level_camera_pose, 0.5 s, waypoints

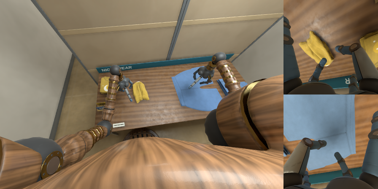R 562 781 547, 0 100 0, -63 0 78, 45, tips 0 -33 179, 146 0 157, 0 32 179, -146 0 158. L -153 819 473, 14 99 2, -90 14 -41, 49, tips 0 34 179, 146 0 158, 0 -35 179, -137 0 165. Base. Camera 969, 0 89 45, 100 0 0
R641695387500600500437500578045t500500500i500500500m500500500r500500500 L462705368514599502410514459049t500500500i500500500m500500500r500500500 B500500500

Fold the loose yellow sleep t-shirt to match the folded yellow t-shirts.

R616697379492600500418493557046m500501500 L463707364519598503408519465049m500501500r494500495
